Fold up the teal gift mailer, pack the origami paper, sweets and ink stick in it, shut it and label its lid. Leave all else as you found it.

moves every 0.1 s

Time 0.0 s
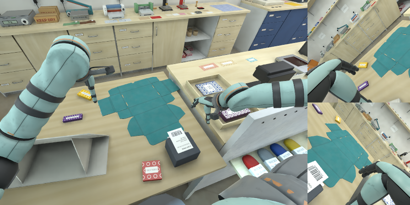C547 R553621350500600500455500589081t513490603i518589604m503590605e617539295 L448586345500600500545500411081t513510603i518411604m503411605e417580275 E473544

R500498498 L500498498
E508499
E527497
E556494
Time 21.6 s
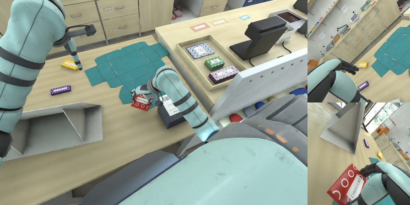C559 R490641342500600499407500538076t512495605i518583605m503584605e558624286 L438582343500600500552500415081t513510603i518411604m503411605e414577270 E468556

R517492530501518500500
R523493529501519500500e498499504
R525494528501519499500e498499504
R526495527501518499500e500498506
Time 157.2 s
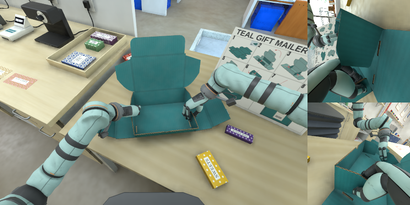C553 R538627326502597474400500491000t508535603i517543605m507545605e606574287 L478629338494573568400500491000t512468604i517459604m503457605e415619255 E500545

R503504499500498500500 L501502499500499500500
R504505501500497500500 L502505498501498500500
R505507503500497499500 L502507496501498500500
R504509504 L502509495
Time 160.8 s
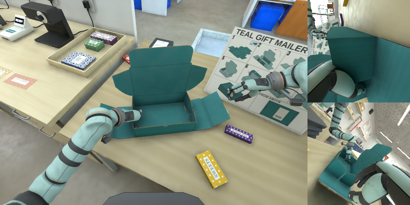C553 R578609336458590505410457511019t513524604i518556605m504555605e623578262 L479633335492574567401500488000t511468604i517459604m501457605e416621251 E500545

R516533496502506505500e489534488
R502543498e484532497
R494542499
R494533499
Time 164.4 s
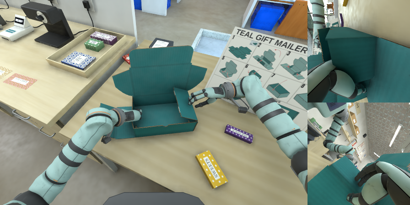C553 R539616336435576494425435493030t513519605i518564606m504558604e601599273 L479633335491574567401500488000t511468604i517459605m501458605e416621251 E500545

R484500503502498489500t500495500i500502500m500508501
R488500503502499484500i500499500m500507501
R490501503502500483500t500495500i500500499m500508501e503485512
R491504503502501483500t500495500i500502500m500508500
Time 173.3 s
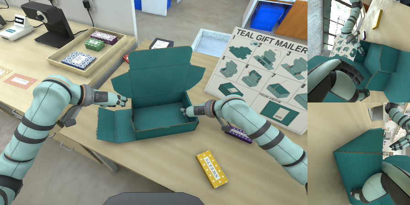C553 R537632338493577563401501489005t511530604i517546604m503548604e608603259 L466608328516590540402519495019t513477605i518444605m504445605e401608262 E500545

L462497496486503489500e477489488
L456499497487503488500e478489486
L453501498486502487500e480489487
L453501499486502488500e482488490
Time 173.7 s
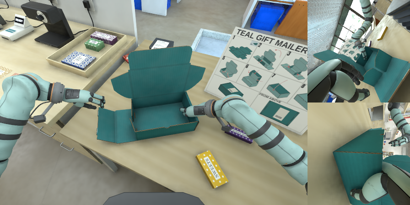C553 R537632338493577563401501489005t511529604i517546604m503548604e608603259 L447608326534592520407536493019t513477605i518444605m504445605e391603256 E500545

L455503499487501488500
L465513499489501490500
L477526499492501493500
L491536500
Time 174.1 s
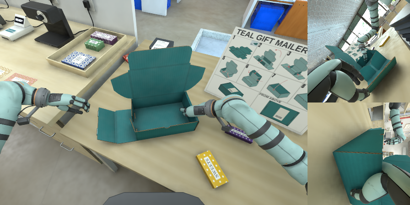C553 R537632338494577563401501489005t511529604i517546604m503548604e608603259 L434616326547588507413547489019t513477605i518444605m504445605e387601253 E500545

Rt501515495 L502542501
L505538500499500501500
L504527500
L503514500
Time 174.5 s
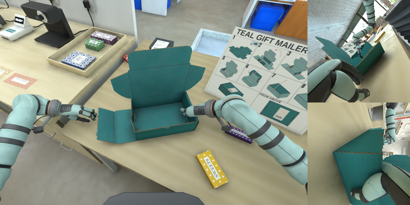C553 R537632338494577563401501489005t511530604i517546604m503548604e608603259 L435631326547588506412547489019t513477605i518444605m504445605e393607252 E500545

hold
hold
L500499499
L502499499
L519499492501497496500
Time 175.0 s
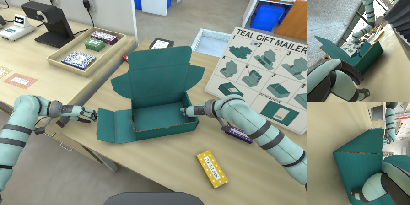C553 R537632338494577563401501489005t511530604i517546604m503548604e608603259 L435631326546588506412547489019t513477605i518444605m504445605e393607252 E500545

L537499485501494493500e519522477
L537494489501495492500
L530488499501498493500
L526484504501500494500
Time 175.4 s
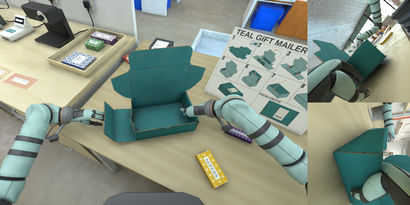C553 R537632338493577563401501489005t511530604i517546604m503548604e608603259 L450629323555583511419556484019t513477605i518444605m504445605e400615246 E500545

L525480505501500495500
L526479504501500495500
L527481504501500495500
L518488503i500499501m499497501
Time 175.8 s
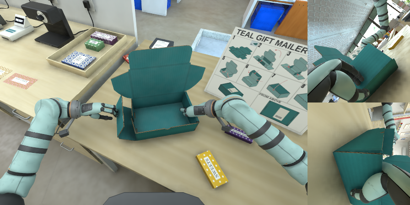C553 R537632338493577563401501489005t511530604i517546604m503548604e608603259 L462620325561578512423562485018t513477605i517447604m504446605e405616250 E500545

L507496501i500498502
hold
Li500497501
L503500500m500498500
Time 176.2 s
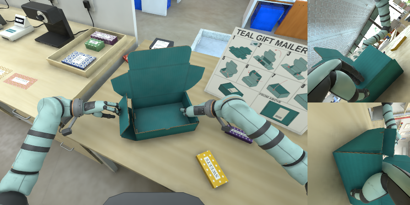C553 R537632338494577563401501489005t511530604i517546604m503548604e608603259 L463619325562578512424563485018t513476605i517447605m503444605e405616250 E500545

L511498501501500498500i501496500
L521496503501500495500
L526496504501500495500i501496501
L526498504t500502500i500495501m501499500e519507506
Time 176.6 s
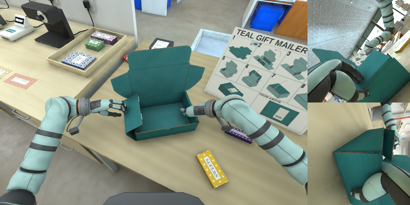C553 R537632338494578563401501489005t511530604i517546604m503548604e608603259 L470618327566574513428568486021t513476605i518444605m503442605e410618252 E500545

Rt500514495 L522498503
L519498503500500502500t500502500i500496500m501500500
L515499502499500504500t500503500m501497500
L511499501498500507500i500500499m500498501
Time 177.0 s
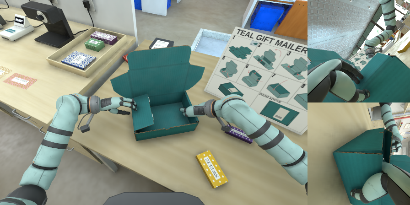C553 R537632338494578563401501489005t511530604i517546604m503548604e608603259 L478617328565575513426566486025t512479605i518439606m504442605e414619255 E500545

L509500501498500511500t500505500i500498500m500493501
L508500502498500513500t500502500i500500499m500496501
L507500501498500514500t500506500i500495500m500492500
L506501501497500514500t500502500i500499500m500496500
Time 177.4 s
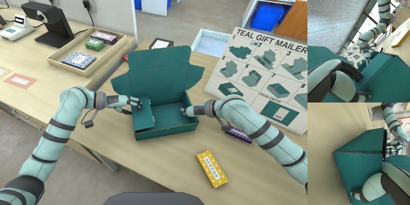C553 R537632338494578563401501489005t511530604i517546604m503548604e608603259 L481617329549586510415550484033t512483605i518439605m504436605e412615261 E500545

L506503501497500513500t500507500i500493500m499492500
L506504501498500513500t501504500i500497500m499499500
L504504500498500511500t501508499i499492500m500497500e502494511
L503503500499500508500t500503500i499496500m500502500e503497507
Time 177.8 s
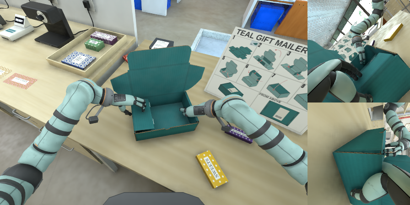C553 R537632338494578563401501489005t511530604i517546604m503548604e608603259 L483620329532594507407533482045t513489605i518433605m503431605e411611267 E500545

L502505499501500507500t500501500
L500507499504500508500t500496500i500502500m500501500
L499507499507499508500t500495500i500505500m500499500
L499507498509499508500t500495500m500499500
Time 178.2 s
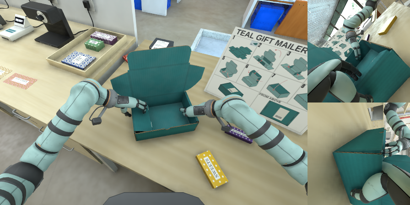C553 R537632338494578563401501489005t511530604i517546604m503548604e608603259 L483623329521597513404523483045t513488604i517431605m503431605e411611267 E500545

L499506498509499509500t500495500i501500500
L500505497509499511500t500498500i500501500m500501500
L500505497510498512500t500495500i500504500m500503500
L500504497511497512500
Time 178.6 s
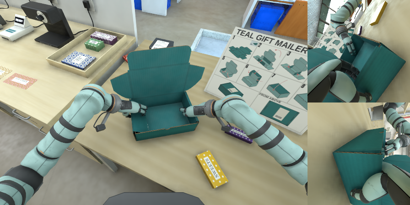C553 R537632338494578563401501489005t510530604i517546604m503548604e608603259 L482625329505596527402510483040t513485604i517432605m503432605e411612266 E500545

L499503497511497512500t500495499i500506500m500503500
L499503497512497511500t500495499i500506500m500504500
L498503497512498509500t500496499i500506499e506509488
L498503497512498506500t500497499i500506499m500503499
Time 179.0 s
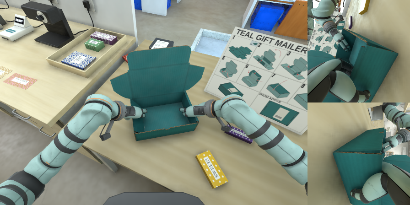C553 R537632338494578563401501489005t510530604i517546604m503548604e608603259 L480627328488589544402497480030t513479604i517436605m503436605e413615262 E500545

L498502497513499504500t500497499i500506499m500503499
L497501497513500503500t500498500m500502500
L496501498511502500500
L496501499509504497500
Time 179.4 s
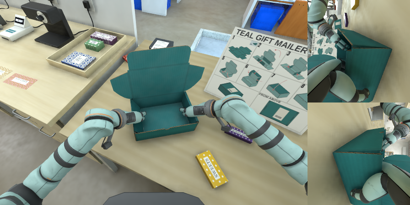C553 R537632338494578563401501489005t510530604i517546604m503549604e607603259 L480627327486579560402498479027t513476603i518435605m503438605e411618255 E500545

L498504500t500499500
L500508501501500501500t500498499i500508499
Lt500497499m500502499
L499503500t500496499i500508499
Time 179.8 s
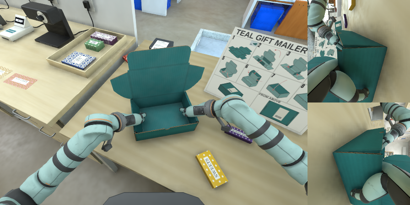C553 R537632338494578563401501489005t510530604i517546604m503549604e607603260 L480629328488576564402500481025t513475603i517437605m503438605e411618253 E500545

L499502500i500508499
Lt500496500i500509499m500502500
Lt501494499i500510499m500504500
Lt501492498i500511498
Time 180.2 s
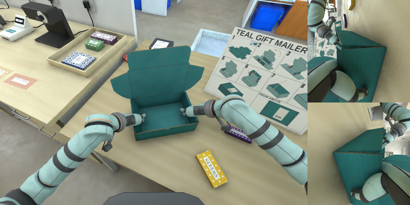C553 R537632338494578563401501489005t510530604i517546604m503548604e607603260 L480629328488576564402500481021t513473603i517438605m503440605e411618253 E500545

Rt502514495i500491496 Lt501491497i500512498m500505499
Lt501489497i500513498
Lt501489496i500513497m500505498
Lt501488496i500513497m500505499
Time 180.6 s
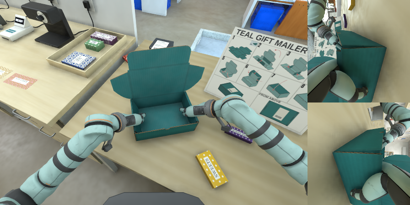C553 R537632338494578563401501489005t511530604i518546604m503548604e608603260 L480630328488576563402500481017t513472603i517441605m503442604e411618253 E500545

L498503500t502486495i500514496
L497507500t502488496i500513497
L497509500t502492498i500510498m500503499
L498511501500500500500t502496499i501507498m500501499
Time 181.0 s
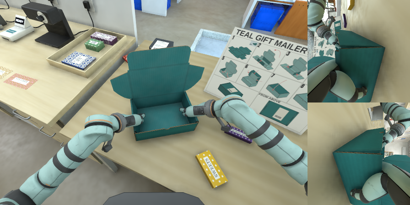C553 R537632339493577563401501489005t511530604i518546604m503549604e607603260 L480630328487577563402500480014t512471602i517444605m503444604e410618252 E500545

L498511501t502498500i501505499
L497511501t502498500i501503500m500499501
Lt502498500i500502500
Li500503500m500500501
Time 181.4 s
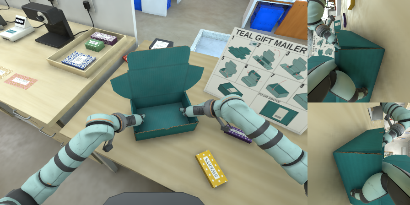C553 R537632339494577563401501489005t511530604i518546604m503549604e607604260 L480631328487578561402500480015t512473603i518445605m503444604e411619253 E500545

R499499501500500500500 L499499501500500500500t501496499m500501500
hold
Li500504499m500501500
hold
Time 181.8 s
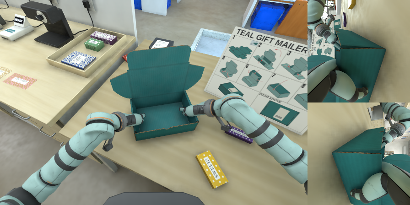C553 R537632338494578562401501490005t511530604i518546604m503548604e607603260 L480631327486579560402499479015t513472603i518445605m503445605e412618253 E500545

hold
L498501499504502499500t501489497i499508498m500503499
L496501499506503499500t502479492i499515495m501507498
Lt503473487i499519492m501509496
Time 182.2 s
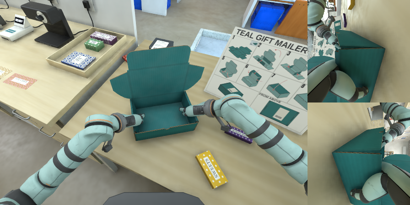C553 R536632338494578562401501489005t511530604i518546604m503549604e607603260 L480630327488577563402500480012t514471603i517447605m503447604e410618252 E500545

hold
Lt502473487i499517493
Lm500506498
hold
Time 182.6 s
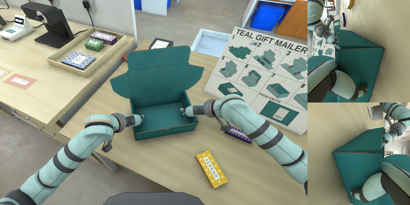C553 R536632338494578563401501490005t511530604i518546604m503549604e607603260 L479631327486577562402499480007t514470603i516450604m504450603e410618252 E500545

Li501516493
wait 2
L497503500t500480491i501511496m500503499
L497505500t499485494i501508497m500501500
L497508500t499489496i501505498m499500500
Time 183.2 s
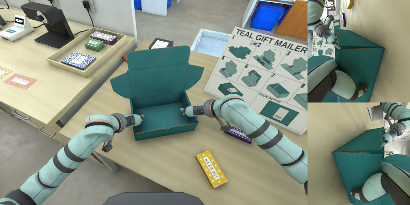C553 R536632338494578563401501490005t511530604i518546604m503549604e607603260 L479631328486577562402499479007t513470603i518450604m504450604e410618252 E500545

L497512500t501491497i500504499
L497514500t501493498i500503499m500499500
L497515500t501494498i500502499
L496516501t501494499i500501500
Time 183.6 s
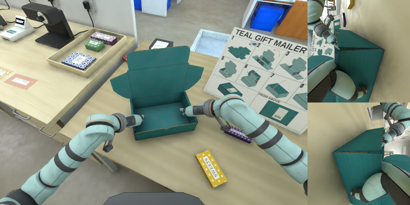C553 R536632339494578563401501490005t511530604i518546604m503549604e606604261 L480632328486578561402499479010t512472604i518451604m503449604e411619253 E500545

R498499501500500500500 L498499501501500500500
L498500501500500500500
Lt502493498i500504499m500501500
hold
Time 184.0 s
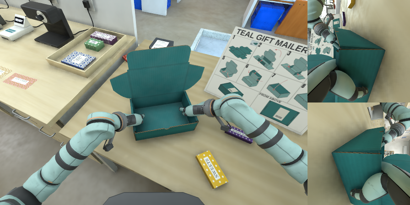C553 R537632338495578562400501490005t511530604i518546604m503549604e607603260 L480631327485580558402498478010t512472604i518450605m504449604e412618253 E500545

Lt501492498
L499502499504502499500t501488496i499505498m500502499
L497505499506504498500t502484494i499507497m500503499
L496506499507504498500
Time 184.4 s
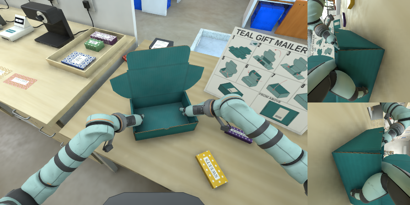C553 R536632338494578562401501490005t511530604i518546604m503549604e607603260 L480631327487578561402500480008t512472604i517452604m504451603e410618252 E500545

hold
hold
hold
hold
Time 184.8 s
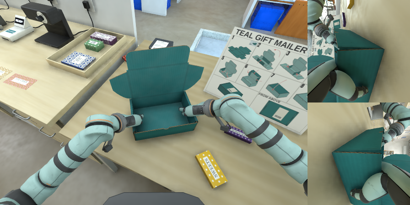C553 R536632338495578562400501490005t511530604i518546604m503549604e606603260 L479631328486578561402499479006t513471604i517454603m504452603e410618252 E500545

L497503500t503477490i500509496m500503499
L497501499t504471486i499513494m500505498
L497501499i499514494
L498501499t503470485i499514494m500505498
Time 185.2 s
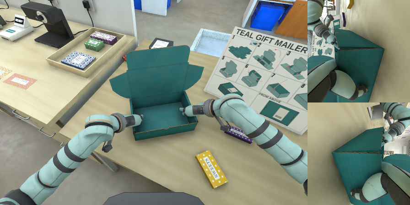C553 R536632338494578562400501490005t511530604i518546604m503549604e607603260 L479631327486577562402499479004t513470604i515454603m504453603e410618252 E500545

Li501514494
hold
Li503514493
R500500500
hold
Rt502513496m501498499
Lt502472487i503512495m500503499
L497503500t500479491i503508497m500501500
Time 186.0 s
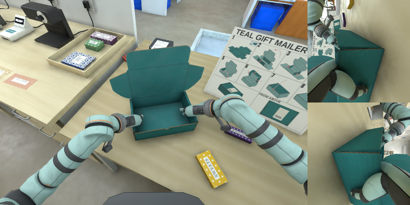C553 R536632338494578562400501490005t511530604i518546604m504548604e607603260 L479631327486577562402499480004t513471604i515455603m503454603e410618252 E500545

L498505500t500483493i502505498m500499500
L498508499t499486495i499503499m500499500
L498511499t500488496i499502499
L497513500t500490497i500501500m500499501
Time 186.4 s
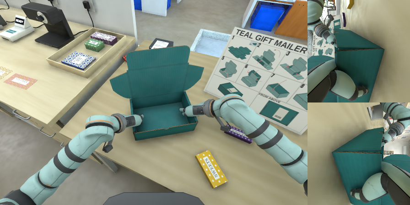C553 R536632339495578562400501490005t511530604i518546604m504548604e607603260 L479632328487577562402500479006t512472604i517454604m503452603e410619252 E500545

L497514500t501491497i501500500m500498501
R499499501500500500500 L499499501500500500500t502491498
hold
R499498500 Lt502492498i499501499
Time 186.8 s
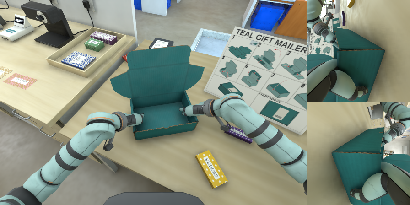C553 R537632338495578562400501491005t511530604i518546604m504548604e607603260 L480631327485579559403498478007t512471604i518453604m503451604e412618253 E500545

L499499498
Lt501493498
Lt501492498i500503500
L499502498503503499500t501487495i500506498m500502499
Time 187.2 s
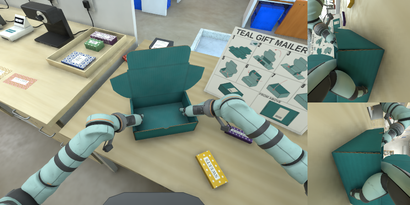C553 R536631338495578562400501490005t511529604i518546604m504548604e607603260 L479631327485578561402499478007t512471604i517452604m503450604e411618252 E500545

L498504498505504498500t501485495i500507498m500503499
L498505498t501483494i500508497m500504499
Lt502483494i500507498
hold
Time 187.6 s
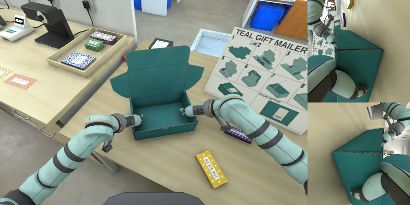C553 R536632338495578562400501491005t511530604i518546604m504548604e607603260 L479632328487578562402500480005t512471604i518454604m503453604e410618252 E500545

hold
R495496501500502500500 L494500504504505499500i499506497
R491494502500505500500 L490495510504507499500
R489494503500506500500 L487495517504509499500
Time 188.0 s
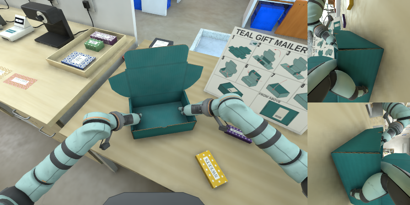C553 R535630339498578562400501495005t511530604i518546604m504548604e605604261 L477631330489577563401500484005t513471605i518454604m503453604e407616254 E500545

R488494503501507500500 L485496521503511499500
R487495502501508500500 L485496521502511499500t501485495i500506498m501501499
R487497502500508500500 L487496518502509499500t501487495i500505498
R492498501500505500500 L493497510t500489496i500504498m500500499
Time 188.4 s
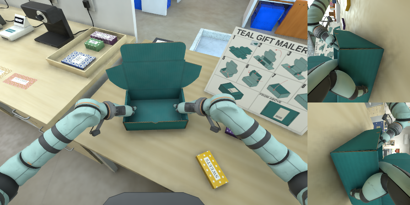C553 R530629340505578562400501507005t511530604i518546604m504548603e600608262 L472630339498576565400500498005t513470604i518453604m504452604e398607261 E500545

L498498502
L501497499500501499500m500501500
hold
hold
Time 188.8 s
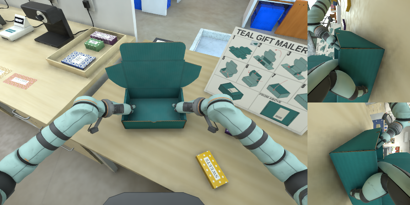C553 R529629340506578562400501508005t511530604i518546604m504548603e599608262 L471630340500576565400501499006t512470604i518453604m504452604e398606262 E500545

L500499499t501486495i499506498m500502499
Lt501485495i499507498e494492505
Lt501484494e487482510
Li500508497m500503499e487479512
